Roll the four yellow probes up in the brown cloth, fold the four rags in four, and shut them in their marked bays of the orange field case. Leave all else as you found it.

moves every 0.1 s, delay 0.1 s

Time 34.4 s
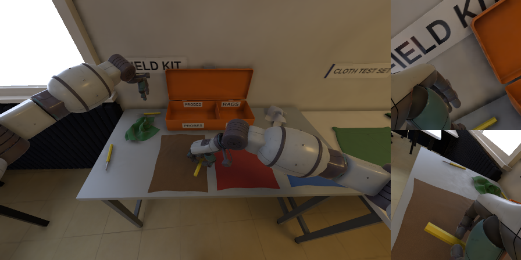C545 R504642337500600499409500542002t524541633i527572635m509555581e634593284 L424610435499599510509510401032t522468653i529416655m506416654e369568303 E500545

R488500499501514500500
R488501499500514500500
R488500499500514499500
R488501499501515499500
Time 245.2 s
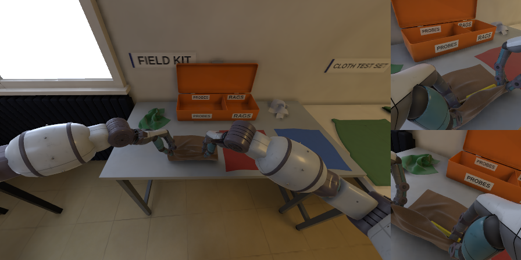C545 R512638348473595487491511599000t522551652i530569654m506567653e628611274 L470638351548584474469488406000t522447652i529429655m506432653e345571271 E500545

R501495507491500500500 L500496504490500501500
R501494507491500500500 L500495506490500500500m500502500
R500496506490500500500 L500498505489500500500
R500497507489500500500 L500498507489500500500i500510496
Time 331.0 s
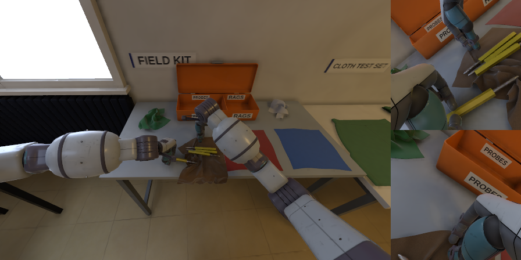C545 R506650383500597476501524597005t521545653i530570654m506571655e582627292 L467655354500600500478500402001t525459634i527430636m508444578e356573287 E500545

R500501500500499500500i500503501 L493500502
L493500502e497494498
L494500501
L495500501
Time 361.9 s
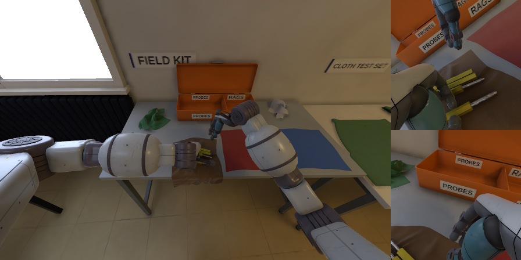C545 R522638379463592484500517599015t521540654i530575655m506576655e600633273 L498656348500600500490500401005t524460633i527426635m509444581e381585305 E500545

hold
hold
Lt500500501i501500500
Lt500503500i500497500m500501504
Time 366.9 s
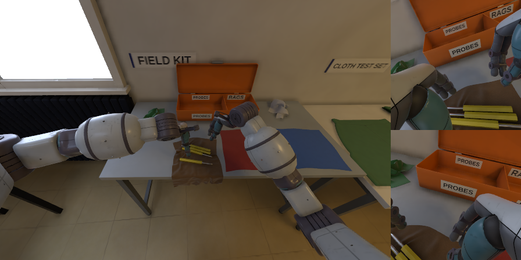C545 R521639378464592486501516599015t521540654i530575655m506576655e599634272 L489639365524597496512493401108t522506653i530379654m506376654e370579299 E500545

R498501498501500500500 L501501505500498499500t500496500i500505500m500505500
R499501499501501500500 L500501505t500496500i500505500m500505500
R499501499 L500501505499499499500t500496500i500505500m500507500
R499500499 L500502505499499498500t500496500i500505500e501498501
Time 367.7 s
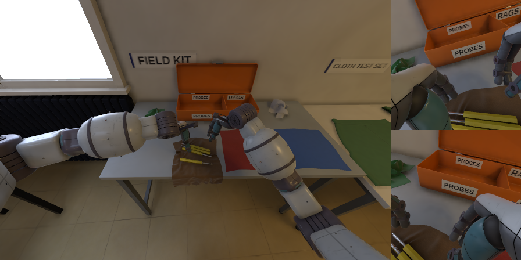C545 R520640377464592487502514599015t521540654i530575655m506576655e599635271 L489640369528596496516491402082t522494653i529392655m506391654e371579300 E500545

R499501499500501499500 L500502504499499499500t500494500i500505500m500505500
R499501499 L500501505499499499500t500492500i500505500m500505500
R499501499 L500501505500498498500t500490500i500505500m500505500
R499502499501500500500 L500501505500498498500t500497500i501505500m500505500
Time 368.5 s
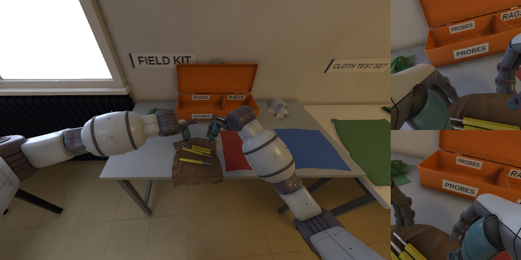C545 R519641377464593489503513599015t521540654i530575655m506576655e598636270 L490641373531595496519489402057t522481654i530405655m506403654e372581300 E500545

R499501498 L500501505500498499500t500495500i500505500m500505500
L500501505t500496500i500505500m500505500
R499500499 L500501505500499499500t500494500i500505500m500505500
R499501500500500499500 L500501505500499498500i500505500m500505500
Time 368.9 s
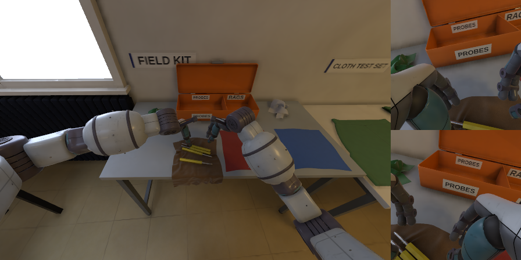C545 R519641376464593490504512599015t521540653i530576655m506576655e598636269 L490641375533594496522488403045t522476654i530411655m506410654e373581301 E500545

R498501499501501499500 L500501505500498498500t499494500i500505500m500505500
R498501499 L500501505t499495500i500505500m500505500
R498501498 L501501504499499499500t500493500i500505500m500505500
R499501499 L501501505499498499500i500505500m500505500
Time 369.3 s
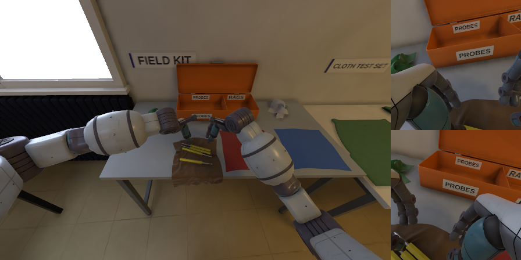C545 R518642376465593491505511599015t521540653i530576655m506576655e598637269 L490642377535594496523488404030t521468654i530419655m506417654e373582301 E500545

R499501499 L500501505t500495500i500505500m500505500
R499501499 L500501504500499499500t500495500i500505500m500505500e501498502
R499501499501500500500 L500501503500499499500t500494500i500504500m500505500
L500501502t500497500i500501500m500501500
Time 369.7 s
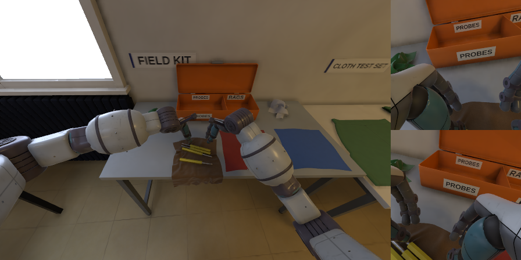C545 R517642375465593491505511599015t521540653i530576655m506576655e598637269 L490642379536593496525486404019t522463654i530424655m506423654e374582301 E500545

L500501501t500496498i500503499m500501499
Lt500499500i500501500m500501500
L500500501t500498500i500501500m500501500
Lt500495499i500502499m500501500
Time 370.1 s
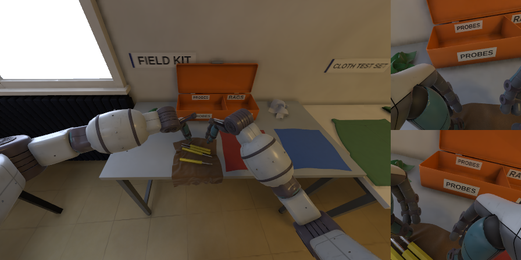C545 R517642375465593492505510599015t521540653i530576655m506576655e598637268 L490642379536593496526486404011t522458653i530427654m506425654e374582301 E500545

Lt500494499i500504499m500501500
Lt499501500i500499500
R500501499501501499500 L501501500502499500500
R500503499503501499500 L502503500503499501500
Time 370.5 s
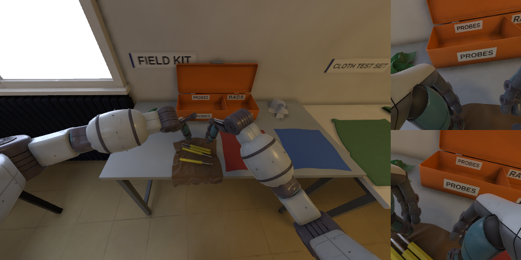C545 R517642375465593492505510599015t521540653i530576655m506576655e598637268 L490642380536593497526486404007t522455653i530428654m506426654e374582302 E500545

R500504498505502499500 L503505499505498501500
R501505498506502500500i500499500m500499500 L503505500507498502500
R500507498507502500500 L504507499509497503500
R500508498508503499500 L505508500510497503500
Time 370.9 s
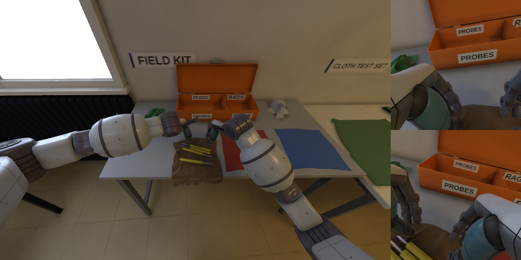C545 R518644375466594500508503600015t521540653i530576655m506576655e598639265 L491644380534594505528495404010t521457653i530427654m506426654e375584301 E500545

R500507498508503499500 L505508500509497502500
R500505498506502499500 L504506501507497502500
R500504498504501500500 L503505500505498502500
R500503499503501500500 L502503500504499501500
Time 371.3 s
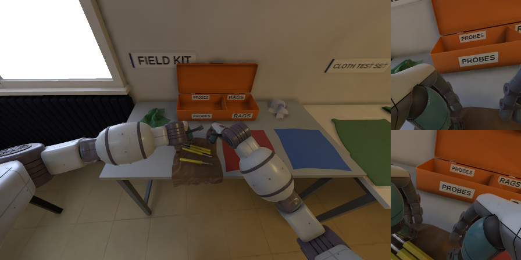C545 R518646375467594510511493599014t521540653i530575655m506576655e599642258 L493647381530594518532507406010t521457653i530427654m506426654e378590301 E500545

Le501499501
L500501500
R499499500
hold
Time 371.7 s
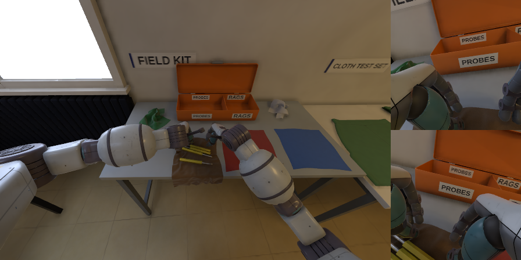C545 R518647375467594512512492599014t521540653i530575655m506576655e599642257 L493647381530593520533509406010t521457653i530427654m506426654e378589301 E500545

R500500500 L500500500
R500501500 L500501500
R500503500 L500503500
R500503500 L500503500
R500503501 L500503500
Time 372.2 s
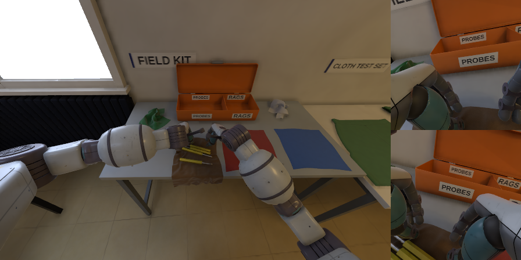C545 R518647375467594512512492599014t521540653i530575655m506576655e598642256 L493648381530593520533509406010t521457653i530427654m506426654e378590301 E500545

R500503501 L500503500500500501500
R500504500 L500504500
R500504500 L500504500
R500503500 L500503500
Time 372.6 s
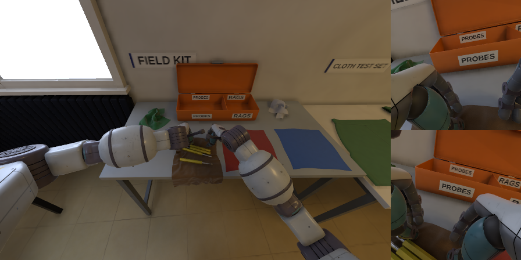C545 R518649375467594512512492599014t521540653i530575655m506576655e598643256 L493649381529594519533509406010t521457653i530427654m506426654e379590301 E500545

R500503500 L500503500499500500500
L499503500
R500502500
hold
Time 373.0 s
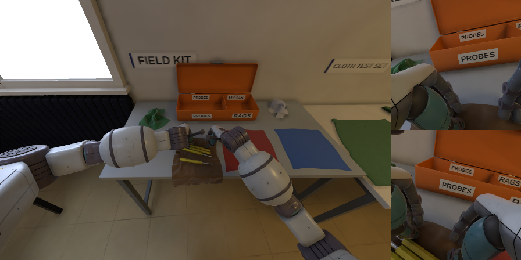C545 R518650375467594512512492599014t521540653i530575655m506576655e598643255 L493650381529594519533509406010t521457653i530427654m506427654e379591301 E500545

L500501500
hold
Lm499499501
R499501500 L500502500
hold
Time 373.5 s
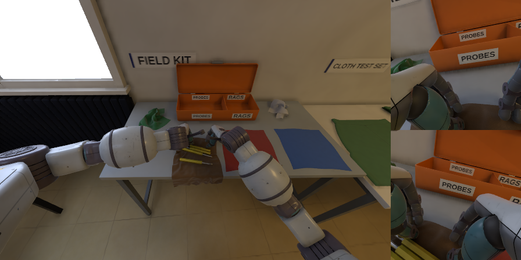C545 R518650375467594512512492599014t521540653i530575655m506576655e598643255 L493651381529594519533509406010t521457653i530427654m506427654e379591301 E500545

L500503500
hold
R500502501
Lm500498501
R500501500500499500500
R500501500
hold
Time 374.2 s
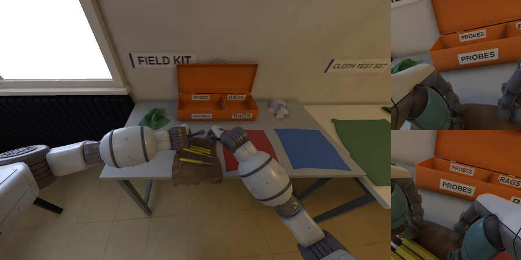C545 R517650375467594512511491599014t521540653i530575655m506575654e599643256 L493651381529594519533509406010t521457653i530427654m506427654e379591301 E500545

Ri500501500m500501501 Lt500502500i500498500m500497501
R500502501 Lm500496502
Rt500498500i500502500m500503501 L500503501500501500500t500502500i500498500m500495502
Lm500495502
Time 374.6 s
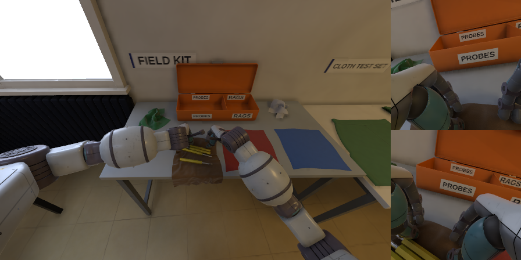C545 R517650375467594512511491599015t521540653i530576655m506575654e598643256 L493651381529594519533509406012t521458653i530425654m506426654e379591301 E500545

R500502502m500504501 L500503501499501499500t500502500i500498500m500493502
R500501502499500501500m499505501 L500503501499501499500
R500502502t501499500i500501500m499506501 L500502502499501499500t500502500i500498500m500492502
R500502502t501498500i500502500m499506501 Lm500492502
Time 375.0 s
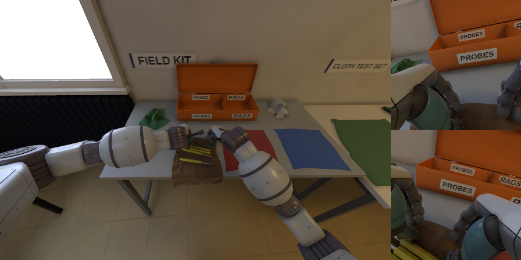C545 R517650375467594511511492599018t521539653i530577655m506576654e598643256 L493651381530594518531508405016t521460653i530423654m506425654e378591301 E500545

R500502502499499500500m500505501 L499503502499501499500t501502500i500498500m500491502
R500501502t500498500i500502500m500506502 L499503501499502500500
Rt500498500m500506502 Lt500503500i500498500m499492502
R500502502t500498500i500502500m500507502
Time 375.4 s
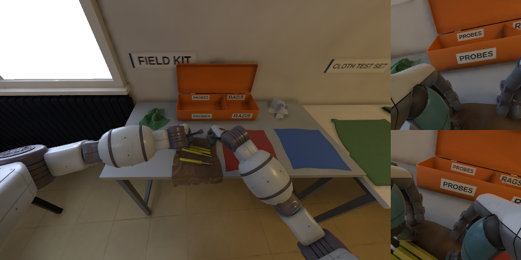C545 R517650376467594510510493599022t522537653i530579655m506579654e598643257 L493651381530594517530507405021t522462653i530421654m506420654e378590301 E500545

R500502503t500498500 L499503502499501499500t500503500i500497500m499493502
R501502503499500500500t500498500i500503500m500507502
R500501503i500502500 L499503502499501499500t500504500i500497500m500492502
R500502503t500497500i500503500m500508501
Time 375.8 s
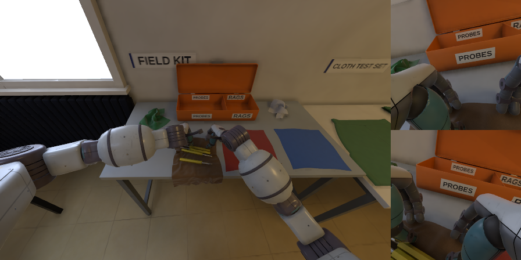C545 R518650376467594510510493599028t521534654i530582655m506583654e598642257 L493651381531594516528507404027t521465653i530418654m506417654e377590301 E500545

Rt500498500i500501500m500506501 L499503502499502500500t500504500i500497500m500491502
R500502502499499500500t500496500i500503500m500507501 Lm499492502
R501501503t500498500i500502500m500505501 Lt500503500i500497500m499491502
R501502503t500497500i500503500m500506501 L500503502499501499500
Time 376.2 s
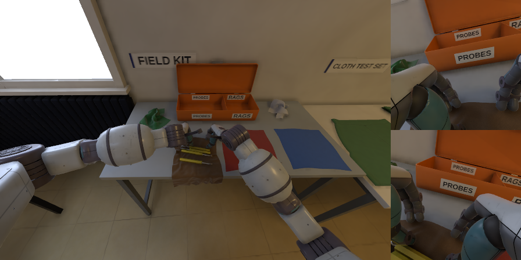C545 R518650376467594509510494599034t521531653i530584655m506588654e598642258 L492651381531594515527506404034t521469653i530415654m506413654e377589300 E500545

R500502502499500501500 L499503502t500503500i500497500m500491502
R500502502t500497500i500503500m499505501 L499503502499501499500
Rm499504501 L499503501499501499500t500503500i500497500m500491502
R500503503499499500500t500496500i500503500m499505501 L500503501499502499500
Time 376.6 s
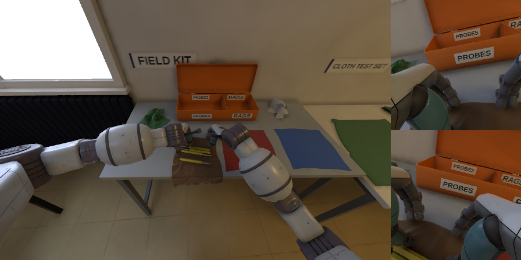C545 R518650377466594508509494599040t521529653i530588655m506591655e598642258 L492651382531594514526506403040t521471653i530412654m506410654e377589300 E500545

Rt501498500m500504501 L500503502t500504501i500497501m499491502
R500502503t501496500i500504500m500506501 L500503502
Rt500498500i500502500m500505501 L499503502499501500500t500504500i500497500m499491501
R500502503t500496500i500504500m500508501 Lt500503500i500497500m500491502
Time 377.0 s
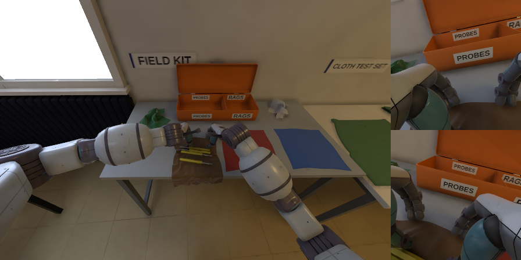C545 R518650377466594508508495600046t521525653i530591655m506592654e599642259 L492650382532594513524505403047t521475653i530409655m506406655e376589300 E500545

Rt500498500i500501500m500505501 L499503502499501499500i500498500m500493502
R500502503499500500500t500495500i500504500m500508501 L499503502498502499500t500504500i500496500m500492501
Rt500498500i500501500m500505501 Li500497500m499494501
R500502503t500495500i500504500m499508500 Lt500506500i500495500m499491500
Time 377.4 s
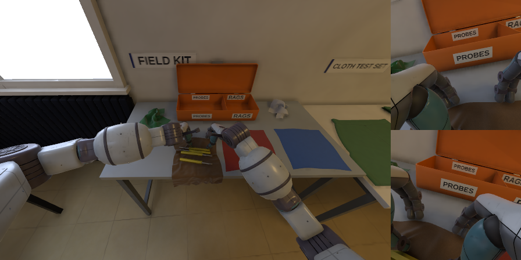C545 R518650378466594507509495600056t521521653i530595655m506598655e598641260 L492650382532594512522504403056t521479653i530404655m506400655e375588300 E500545

R500502503499499501500i500504500 L499503502499501499500t500506500i500495500m499491500
R500502502
R500502501499500500500
R500502501
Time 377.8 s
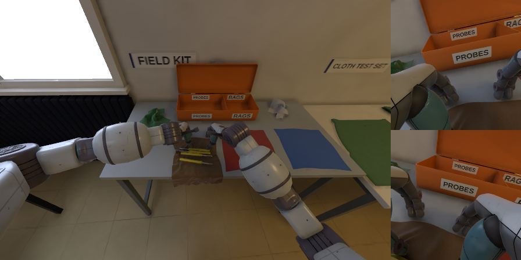C545 R518650378466594507508496600063t521517653i530599655m505602654e598641260 L491650382533594511521504402067t521484653i530399655m506395654e375588300 E500545

Rm500501501 Lm500498501
Rt500501500i500499500m500499501 L500502501
R500500501t500502500m500500501 L499500501m500499501
R500500501t500506499i499496499m500499500 L499497501m500500501
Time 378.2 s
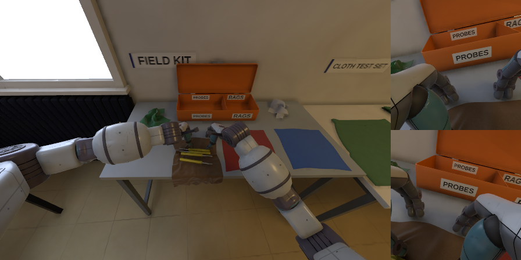C545 R518650378466594507508496600063t521517653i530599655m506602654e598641260 L491650382533594511521504402068t521485653i530399655m506394655e375588300 E500545

R500499501t501510499i499494499m500498500 L499495501m500501501
R501498501t500499500i500499500m500498500 L500494500m500503500
R501497501m500496500 L500494500500501500500m500504499
R501496501t500495500m500496500 L500494499
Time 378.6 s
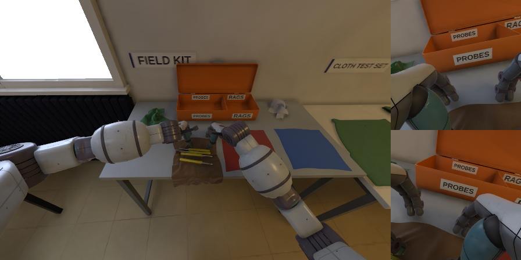C545 R518650378466594506508496600055t522522653i530595655m506600654e598641260 L491648382533594510521504402068t521486653i530399655m506396655e374587299 E500545

R500497500t500499500 L500494499500502501500
R500497500m500499500 L500494499
R500498500 L499494500500502501500
R501497501 L499494500
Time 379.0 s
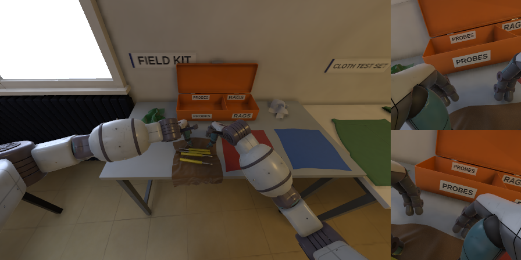C545 R518648379466594506508496600057t521519653i530596655m506597654e598641261 L491646381532594510519504402067t521486653i530399655m506398654e374585299 E500545

R500497500 L500495500500502501500
R500496501t500503500i500497500m500497500 L500495499500503501500
R500496501499500500500t500504500m500499500 L501496499501504501500
R501495502t500500501i500499500 L501497498501505502500
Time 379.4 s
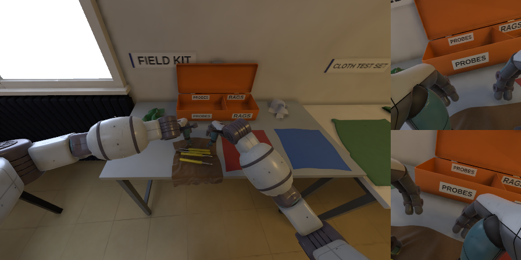C545 R518647379466594506508496600054t522521653i530595655m506595654e598640262 L491643381531595509515504401067t521486653i530399655m506398654e373584300 E500545

R500495503498499500500t500501500i500498500m500499500 L501498498501505502500e498492503
R501494503498499499500t500509499i500493499m500496499 L501497498500505502500
R501494503t500502500i500498500m500498500 L501497499500506502500i500499500
R500495503498500499500t500501500i500499500 L502498498501507503500
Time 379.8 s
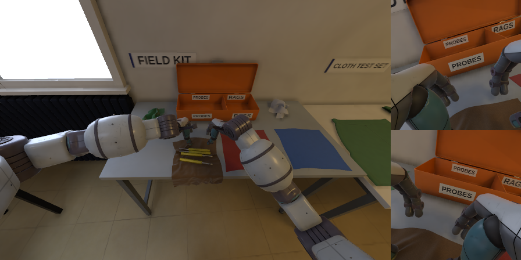C545 R519644380467594504507499600045t522526653i530590654m506593654e598639264 L491642380529595508508506400067t521486653i530399655m506398654e372581300 E500545

R499496504497499499500t500505499i500496499m500498500 L501499497501508503500
R499495505496499499500t500499500i499500500m500498500 L502499497501508503500
R500495505496499499500t500503500i500498500m500499500 L502499498501508503500
R500496505495499499500t500499501i500501501 L503500497501510504500
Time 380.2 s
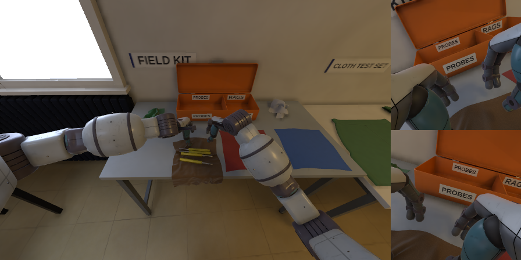C545 R518642381468595499506503600042t521527653i529589654m506591654e597637269 L492641379526596507497508400067t521486653i530398655m506398654e371579301 E500545

R500496506495499498500t500501500 L504499496501512504500
R499497506494499498500t500507499i500495499m500497500 L504499496502513505500
R498497506494499498500t500501500i500498500m500499500 L504498495502513505500e499487504
R498499507494499498500t500501500i500498500m500496500 L504499495502514505500t500501500m500499500
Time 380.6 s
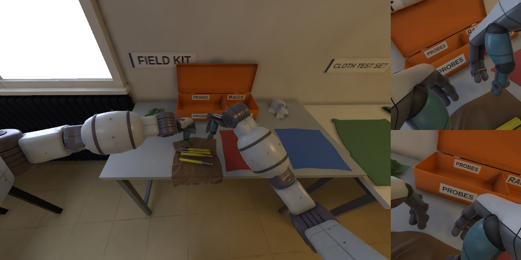C545 R518641383470595492505510599037t522531653i530586654m506590654e596634274 L493641378520598505480509403067t521486653i530398655m506398654e371576302 E500545

R498498507494498498500m500499500 L504499495502514505500
R499499506493498498500t500499500m500500501 L504500495501514505500
R499498507494498498500t500502500i500498500m500498500 L504498495501514505500
R499499507494499498500t500504500i500496500m500495500 L504498496502514505500i500499500
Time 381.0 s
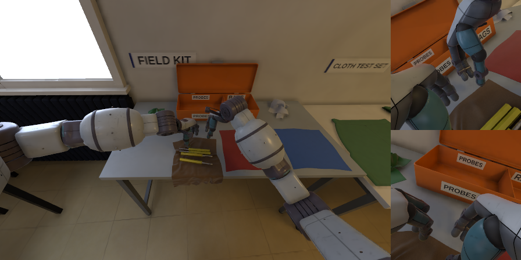C545 R518640386473594481502520598036t521530653i530585655m506588655e592630283 L495641376512599505458510410068t521486653i530398655m506397654e371570304 E500545

R498499506494499498500m500495500 L504499495502514506500
R497498506494499498500t500501500i500499500m500499500 L504499495501514505500e503484507
R497498506494498498500t500507499i500495499m500498499 L504499495501514505500
R497499505494498498500t500501500i500498500m500497500 L504499495502514505500
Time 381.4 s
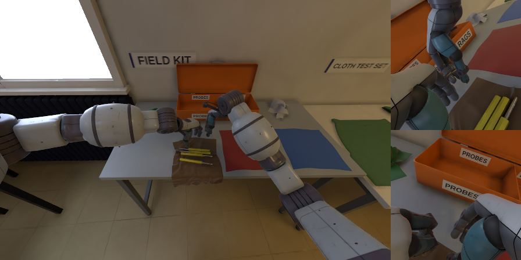C545 R517640387476593474502528596029t522534653i530582654m506584654e590628288 L496641374506600505442508419068t521486653i530397655m506397654e372566306 E500545

R496500504495498497500t500503500i500497500m500495500 L504499495502514506500
R495500503495498496500 L504498495502514506500
R494500503495498496500t500504499i500497499m500500499 L505499495501514505500
R494501502495498496500t500499500i501500500m500499500 L505499495501513504500e506485507
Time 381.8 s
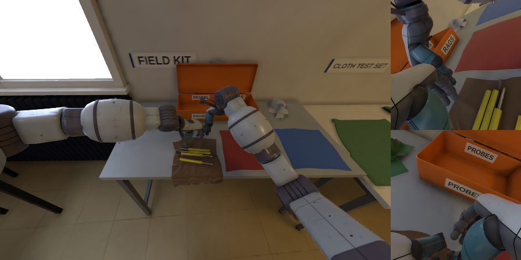C545 R515639389481592466500535594021t522538653i530579654m506580654e587624293 L497640372499600508426505432068t521486653i530397655m506397654e373561308 E500545

R494501501496498496500t500501501i500497501m500496501 L504500496501513504500
R493501500497498497500t500501501m500496501 L503499497502512504500
R492502500497499497500t501504500i500497500m500496500 L504502496502511503500
R501498500501501500500t503506499i500496499m500498499 L500499500499498499500
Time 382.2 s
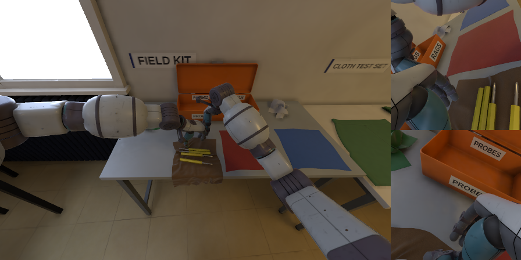C545 R513640389486590459499541591015t517540653i530575655m506576655e583621298 L498640371495599512415502447067t521486653i530397655m505401655e375555311 E500545

R503498500502501501500t505510497i500492497m500496498 Lm502495500
Rt504513496i500489496m500494498 Lm500495500
Rt502512496 L501499500500500501500m500499500
hold
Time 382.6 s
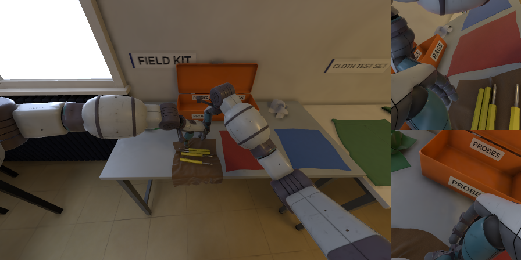C545 R514640389485591461499539592000t522551650i530567652m506571653e584621297 L498640371496599510418503443069t521486653i530397655m506396654e375557311 E500545

R500500500
R499500501t500491504i500505503m500501502 L500500499501501501500
R499500503499500499500t500490504i500507503m500503502 L500500497502503501500
R498500504498500498500t500497502i500502501m500501501 L501500495502504502500
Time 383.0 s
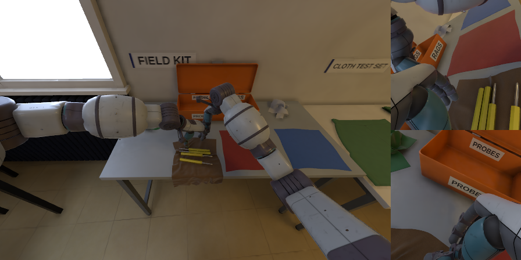C545 R514640389485591461500539592001t522548651i530570654m506570654e584621297 L498640371495599511417502444069t521486653i530397655m506396655e375556311 E500545

R498500505497499498500t500499501i500499500 L500500495503505502500
R497502506497499498500t500506498i500495498m500498499 L501501495504506502500
R497501507498499498500t500499500i500500501m500500501 L500501495504506502500
R497501506498499498500i500501501m500500501 L501501496503506502500
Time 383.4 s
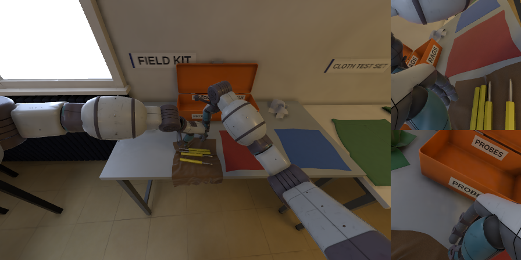C545 R513640391488590457500543590001t522548652i530569653m506570654e581619300 L498640369494598516413502450069t521486653i530397655m506396655e375556310 E500545

R497501506498499498500 L502501498503506502500
R497501506497499497500t500499501 L503502498503506501500
R497500506498499497500 L502501499503506501500
R497501505498499498500 L502501499503506501500e502494502
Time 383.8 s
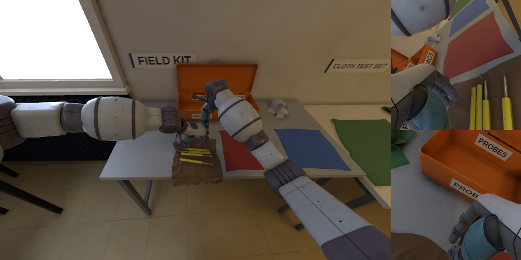C545 R512640394492588454500546589005t521545653i530571655m506571655e578616304 L499641368493597521409502458069t521486653i530397655m506396655e375555311 E500545

R496503504498499498500 L503502500503506501500
R495502504498499498500 L503502500503506501500
R495503504498499498500 L503502501502507501500
R495502504498499498500 L503501501503507501500
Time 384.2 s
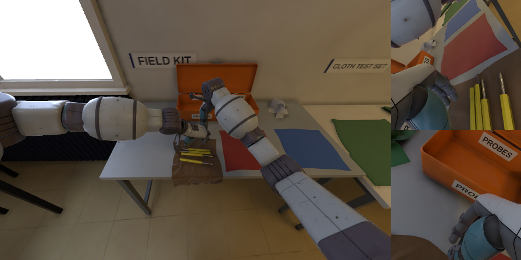C545 R510641395495587451500549587005t522545653i530571655m506571655e575614307 L500641368493596526406502466069t521486653i530397655m506396655e376554312 E500545

R495502503498499498500 L503502502503507501500
R494502502498499498500 L503503501503506500500
R494502501e497493506 L503502502502506500500
R494502501499499498500e499493506 L502502501502506500500
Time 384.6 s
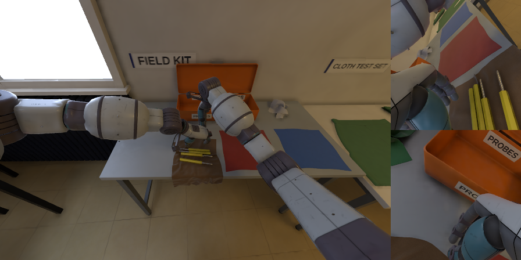C545 R508642396498585448500552585005t522545653i530571655m506571655e571611310 L502642369495595531403503476069t521486653i530397655m506396655e377552313 E500545

R496503501e499494505 L503502502503507500500
R495503500499500499500e498497503 L502504502502506501500
R496501499e500498502 L502504502502505501500
R496502498e500499501 L502505502502504500500
